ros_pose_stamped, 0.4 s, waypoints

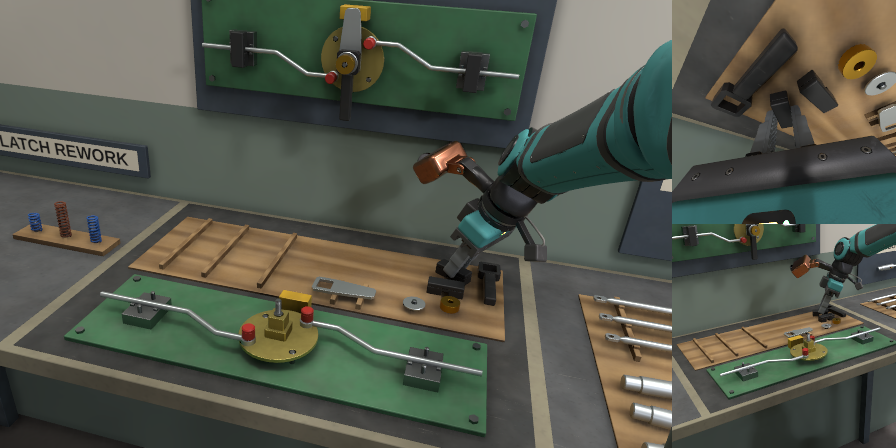R 638 148 26, 22 35 -91, -85 53 0, 21. Camera -164 187 480, 87 18 -45, 23 -97 5
pose: {position: {x: 0.6383, y: 0.1477, z: 0.0265}, orientation: {x: -0.476, y: 0.854, z: 0.103, w: 0.185}}
gripper: {position: 0.0212}

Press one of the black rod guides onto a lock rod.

pose: {position: {x: 0.5735, y: 0.1553, z: 0.0771}, orientation: {x: -0.365, y: 0.906, z: 0.078, w: 0.199}}
gripper: {position: 0.0000}
